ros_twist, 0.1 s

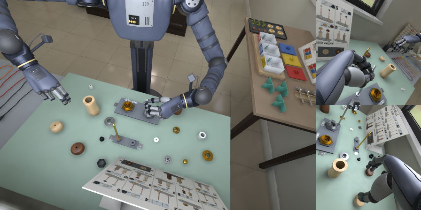R 471 -303 193, 0 0 -100, 64 77 0, 68, tips 15 5 124, 24 88 125, 7 88 125, -10 40 66, -22 39 59. L 485 53 185, -46 -79 -40, -86 50 0, 0, tips 16 -42 124, 22 -59 124, 5 -56 122, -10 -41 66, -21 -39 59. Base. Camera 847 41 711, -55 8 -83, 1 100 9

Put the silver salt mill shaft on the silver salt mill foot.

right_twist: {linear: {x: 0.000, y: 0.000, z: 0.000}, angular: {x: 0.00, y: 0.00, z: 0.00}}
right_gripper: {position: 0.068}
right_thumb: {thumb_x: 0.000, thumb_y: 0.000, thumb_z: 0.000}
right_index: {index_x: 0.000, index_y: 0.000, index_z: 0.000}
right_middle: {middle_x: 0.000, middle_y: 0.000, middle_z: 0.000}
right_ring: {ring_x: 0.000, ring_y: 0.000, ring_z: 0.000}
right_little: {little_x: 0.000, little_y: 0.000, little_z: 0.000}
left_twist: {linear: {x: -0.107, y: 0.037, z: -0.002}, angular: {x: 0.00, y: -0.18, z: -0.01}}
left_gripper: {position: 0.000}
left_thumb: {thumb_x: 0.000, thumb_y: 0.000, thumb_z: 0.000}
left_index: {index_x: 0.000, index_y: 0.000, index_z: 0.000}
left_middle: {middle_x: 0.000, middle_y: 0.000, middle_z: 0.000}
left_ring: {ring_x: 0.000, ring_y: 0.000, ring_z: 0.000}
left_little: {little_x: 0.000, little_y: 0.000, little_z: 0.000}
cmd_vel: {linear: {x: 0.000, y: 0.000}, angular: {z: 0.00}}
